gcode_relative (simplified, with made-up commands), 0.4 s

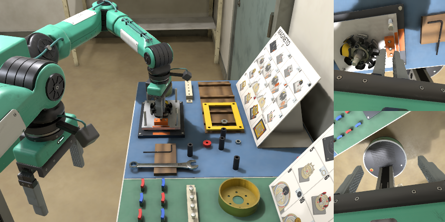R 404 -130 284, 0 0 -100, 0 -100 0, 110. L 393 428 75, 0 -1 -100, 0 -100 1, 14. Base. Camera 730 -471 731, -27 78 -57, 95 31 -2

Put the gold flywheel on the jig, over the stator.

T1 G91 G1 X-0.3 Y-0.1 Z0.1
T2 G91 G1 X-24.6 Y68.9 Z30.4 A0.3 B-0.2 C-7.5 S27.3
